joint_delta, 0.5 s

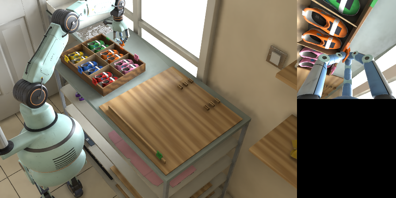R joints 78 45 57 7 73 9, 118 -636 928, -7 -5 -100, 4 -100 5, 1, tips 0 -10 145, 6 4 143, -3 7 146. Torso joints 165. Base. Camera -1265 308 2144, 54 -45 -71, -63 -77 1

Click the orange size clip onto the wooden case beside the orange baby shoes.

R495502501499490505523t500524485i476486480m526477473 B500500500
